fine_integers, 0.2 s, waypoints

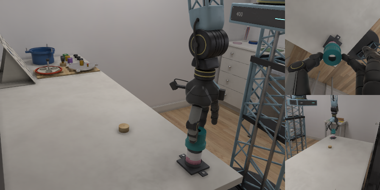R 501 211 135, 0 1 -100, -76 -65 0, 54, tips 0 -41 176, 30 99 174, 0 37 178, -30 100 174. Base. Camera 925 796 539, -34 -86 -38, -93 36 3
50125,21113,13522,-28459,13196,39,5449,0,-4080,17565,3034,9923,17398,0,3698,17795,-3034,9954,17387,0,0,0

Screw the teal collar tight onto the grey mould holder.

50134,21125,12408,-28453,13206,37,3946,0,-3483,17466,3034,9839,17399,0,2878,17615,-3034,9964,17379,-8,0,0
